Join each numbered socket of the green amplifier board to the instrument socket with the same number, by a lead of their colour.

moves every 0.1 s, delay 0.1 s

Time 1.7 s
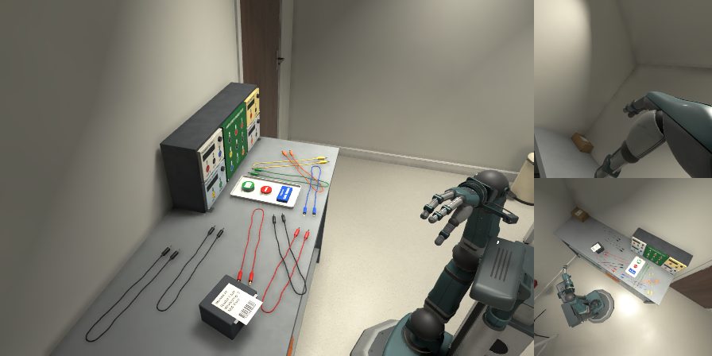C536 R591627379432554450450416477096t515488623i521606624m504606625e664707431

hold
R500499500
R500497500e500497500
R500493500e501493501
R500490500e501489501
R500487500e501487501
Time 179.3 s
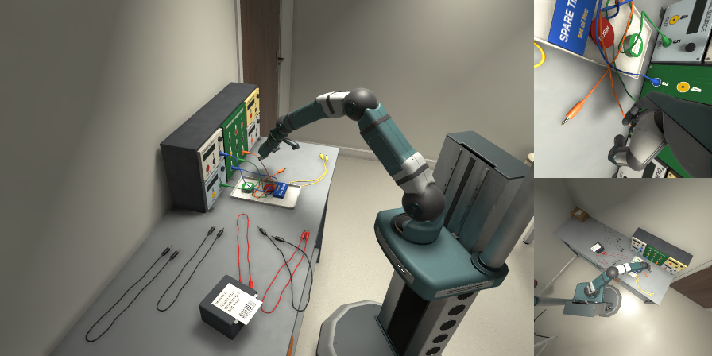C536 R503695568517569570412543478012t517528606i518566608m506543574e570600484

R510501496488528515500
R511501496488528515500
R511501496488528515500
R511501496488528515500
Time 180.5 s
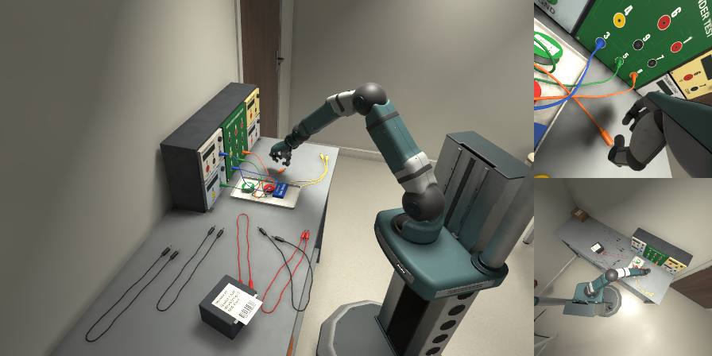C536 R515704562511599513423500564012t517528606i518566608m506543574e576596485

hold
hold
R501507501
R502513502
R503516502
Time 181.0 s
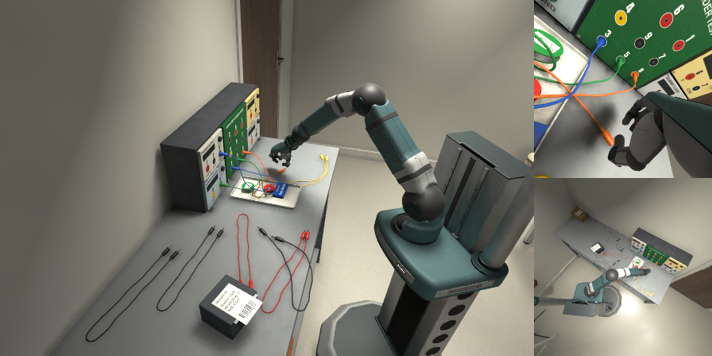C536 R515706562511599513423500564012t517528606i518566608m506543574e575597486

R502516502
R502514501500500500500
R501512501
R501511500
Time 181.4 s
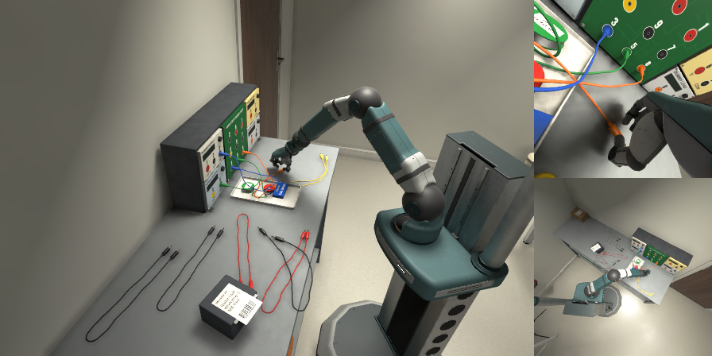C536 R516712563511598513423500564012t517528606i518566608m506543574e574600488

R500509500
R500506500
hold
R500502499500500500500
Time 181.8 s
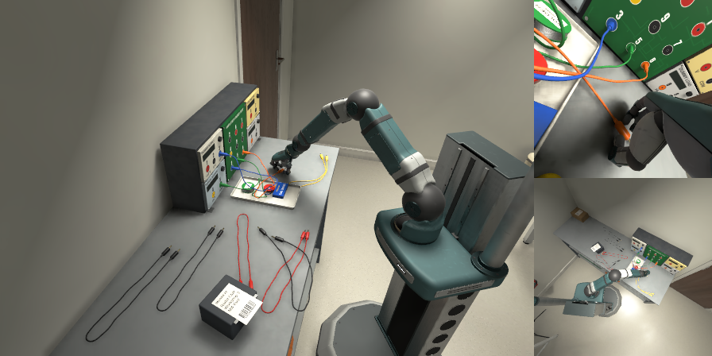C536 R516716563511598513423500564012t517528606i518566607m506543574e573603490

Rt501505500i500495500
hold
R500502499
Ri500496501
Rt500501500i501496501
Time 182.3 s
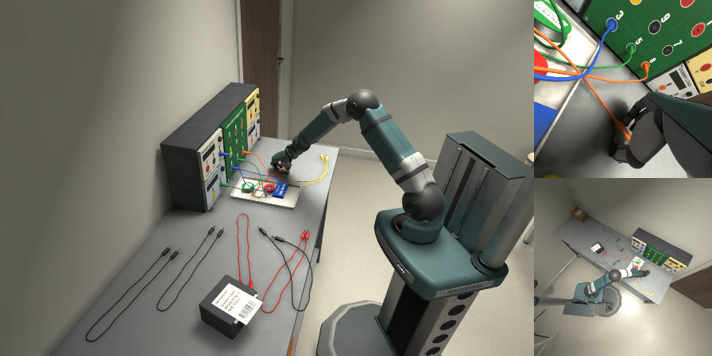C536 R516716563511598514423500564005t518532606i518561607m506543574e573603490

Rt500502500
R501502500t500503500i501496500
Rt500501499i500499499
Rt500504497i500496497m500500497
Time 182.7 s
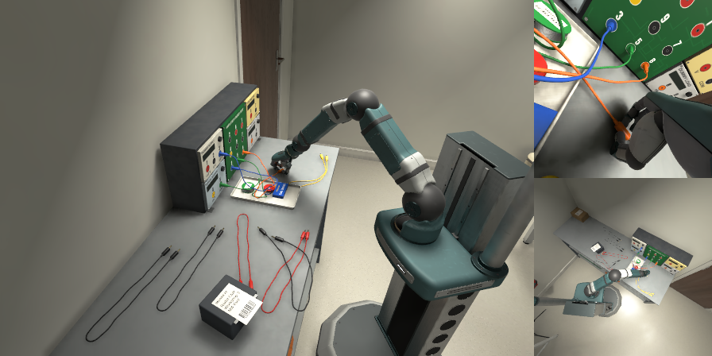C536 R516716563511598514423500564002t518533607i519558608m506543574e573603490

Rt501508496i501492496
Rt501508496m500500497
Rt501508497i502491497m500500497
Rt501509496m500500497
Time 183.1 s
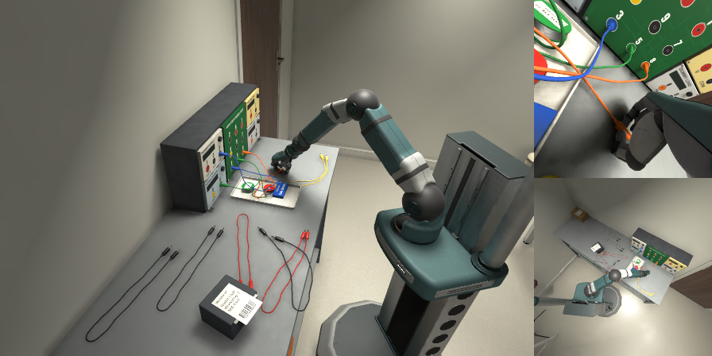C536 R516716563511598514423500564001t518535605i519557607m506543571e573603490

Rm500500497
Ri501491495m500500497
hold
Rm500500497
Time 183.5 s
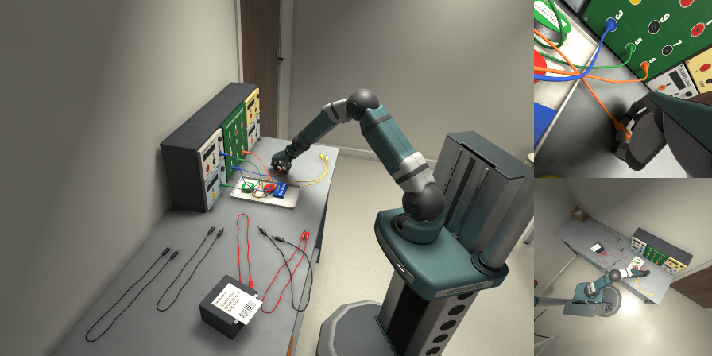C536 R516716563511598514423500564000t518535605i520557607m507543568e573603490

R501501499
R501495499m500500497
R501488500500499499500
R502485506503495496500t501506498i501494497m500501498
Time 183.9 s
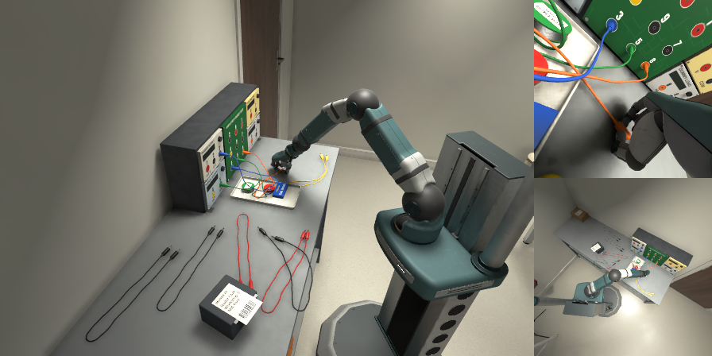C536 R516715563511598513423500564000t518535606i519557607m507544565e573602489

R503486512505489492500t501503499i500496498
R503491517507484488500m500501499
R504495520508481486500
R505497521509480486500t500504498
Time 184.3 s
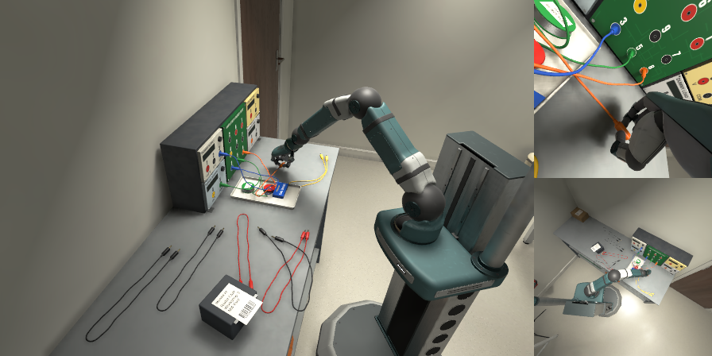C536 R517710568519596522414505551001t518534606i519557608m507545563e574601489

R505499520508481487500t500505498i501494498
R504502516507484489500t500506497i501493497
R503506512505488492500t501507497i502492496
R502510506503493495500t501506497i501494496
